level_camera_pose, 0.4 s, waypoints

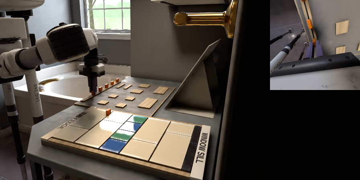R -196 299 944, 0 100 0, 92 0 -40, 8. Base. Camera 339, 0 30 95, 100 0 0
R451575486500600500592500460008 B500500500

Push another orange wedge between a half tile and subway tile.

R452563481501600500592499461000
